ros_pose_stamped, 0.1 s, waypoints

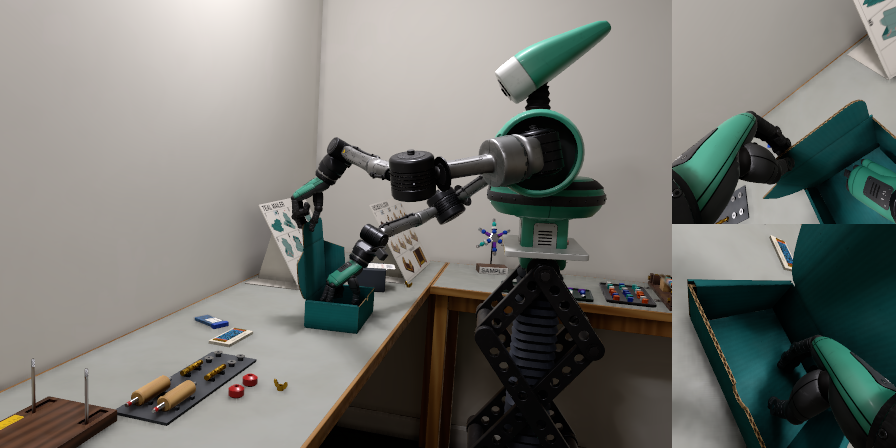R 478 18 820, -7 -8 -99, 85 51 -10, 42, tips 15 18 124, 24 75 125, 7 75 125, -10 40 66, -21 39 60. L 568 78 1054, -9 2 -100, -99 7 9, 0, tips 16 -41 124, 23 -54 125, 8 -53 125, -10 -40 63, -21 -39 57. Base. Camera 128 1681 1292, 22 -97 -14, -97 -23 5
right_pose: {position: {x: 0.4779, y: 0.0185, z: 0.8201}, orientation: {x: -0.491, y: -0.870, z: 0.050, w: 0.010}}
right_gripper: {position: 0.0420}
right_thumb: {thumb_x: 0.0148, thumb_y: 0.0181, thumb_z: 0.1239}
right_index: {index_x: 0.0236, index_y: 0.0747, index_z: 0.1251}
right_middle: {middle_x: 0.0068, middle_y: 0.0754, middle_z: 0.1254}
right_ring: {ring_x: -0.0099, ring_y: 0.0400, ring_z: 0.0661}
right_little: {little_x: -0.0213, little_y: 0.0390, little_z: 0.0600}
left_pose: {position: {x: 0.5679, y: 0.0776, z: 1.0539}, orientation: {x: 0.681, y: -0.731, z: -0.035, w: 0.026}}
left_gripper: {position: 0.0000}
left_thumb: {thumb_x: 0.0157, thumb_y: -0.0409, thumb_z: 0.1240}
left_index: {index_x: 0.0232, index_y: -0.0538, index_z: 0.1248}
left_middle: {middle_x: 0.0079, middle_y: -0.0527, middle_z: 0.1248}
left_ring: {ring_x: -0.0099, ring_y: -0.0401, ring_z: 0.0628}
left_little: {little_x: -0.0209, little_y: -0.0391, little_z: 0.0568}
base: {forward: 0.0000, left: 0.0000, turn_left: 0.000}

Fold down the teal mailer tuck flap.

right_pose: {position: {x: 0.4749, y: 0.0158, z: 0.8009}, orientation: {x: -0.490, y: -0.868, z: 0.074, w: 0.015}}
right_gripper: {position: 0.0532}
right_thumb: {thumb_x: 0.0148, thumb_y: 0.0182, thumb_z: 0.1239}
right_index: {index_x: 0.0275, index_y: 0.0971, index_z: 0.1253}
right_middle: {middle_x: 0.0060, middle_y: 0.0758, middle_z: 0.1254}
right_little: {little_x: -0.0213, little_y: 0.0398, little_z: 0.0593}
left_pose: {position: {x: 0.5712, y: 0.0784, z: 1.0519}, orientation: {x: 0.681, y: -0.731, z: -0.036, w: 0.027}}
left_thumb: {thumb_x: 0.0184, thumb_y: -0.0655, thumb_z: 0.1125}
left_index: {index_x: 0.0210, index_y: -0.0438, index_z: 0.1205}
left_middle: {middle_x: 0.0055, middle_y: -0.0416, middle_z: 0.1191}
left_ring: {ring_x: -0.0099, ring_y: -0.0402, ring_z: 0.0607}
left_little: {little_x: -0.0203, little_y: -0.0395, little_z: 0.0558}
base: {forward: 0.0002, left: 0.0000, turn_left: -0.001}
